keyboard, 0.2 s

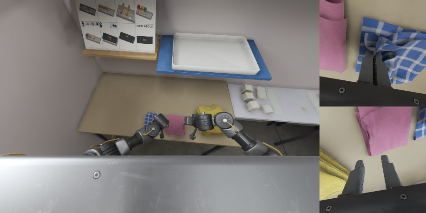R 187 730 306, -13 91 38, -98 -19 10, 30. L 3 829 339, -2 94 35, -99 -6 11, 3. Base. Head 0 60. Camera 1620, 0 87 50, 100 0 0

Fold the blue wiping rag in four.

L> d9 f1 z14
